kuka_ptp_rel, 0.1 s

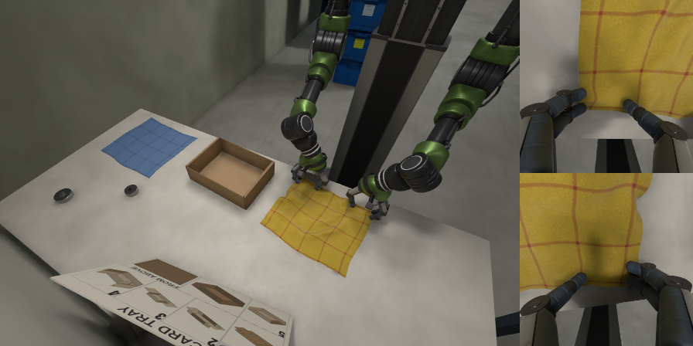R joints -10 -1 78 41 -73 89, 430 -91 17, 0 -1 -100, 0 -100 1, 54, tips 0 -36 144, 12 35 146, -12 35 146. L joints -7 -2 78 41 -75 86, 432 109 17, 0 0 -100, 0 -100 0, 50, tips 0 32 145, 12 -35 145, -12 -35 145. Torso joints 792. Base. Camera 968 72 693, -54 -37 -76, -55 83 -2

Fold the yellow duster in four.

R: PTP_REL {A1 0.17, A2 -0.03, A3 0.02, A4 0.00, A5 -0.10, A6 -0.14}
R: GRIP(36.4)
R: SET_thumb({thumb_x 0.0, thumb_y 7.0, thumb_z -1.3})
R: SET_index({index_x 0.0, index_y -6.1, index_z -0.6})
R: SET_middle({middle_x 0.0, middle_y -6.4, middle_z -0.6})
L: PTP_REL {A1 0.22, A2 0.00, A3 -0.01, A4 -0.01, A5 -0.14, A6 -0.17}
L: GRIP(35.9)
L: SET_thumb({thumb_x 0.0, thumb_y -5.7, thumb_z -1.4})
L: SET_index({index_x 0.0, index_y 6.9, index_z -0.5})
L: SET_middle({middle_x 0.0, middle_y 6.4, middle_z -0.5})
